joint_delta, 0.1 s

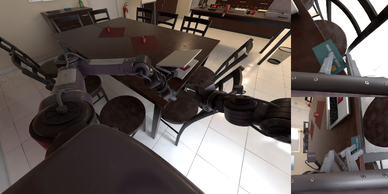R joints 99 39 -95 123 -29 -20 -1, 482 97 135, 48 74 -47, 3 -55 -84, 26. L joints 75 71 -77 126 -53 -16 -79, 500 162 16, 52 -37 -77, -59 -81 -1, 29. Torso joints 513. Camera 112 50 459, 49 41 -77, 64 -77 0

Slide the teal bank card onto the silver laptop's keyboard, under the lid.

R498499500499501499498500 L509489507502481504519499
